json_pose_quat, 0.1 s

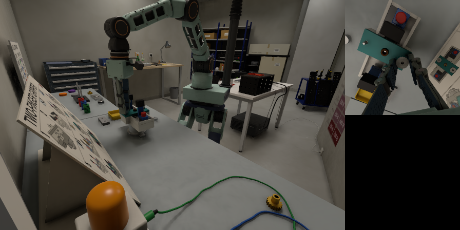R 609 -131 126, 1 -1 -100, 95 33 0, 27. Base. Camera 1062 319 349, -82 -42 -38, -46 89 1
{"arm": {"position": [0.609, -0.131, 0.126], "rotation": [0.005, 0.580, 0.815, -0.001], "gripper": 0.027}, "base": [0.000, 0.000, 0.000]}

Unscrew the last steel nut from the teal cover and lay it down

{"arm": {"position": [0.609, -0.130, 0.126], "rotation": [0.003, 0.374, 0.927, -0.004], "gripper": 0.000}}
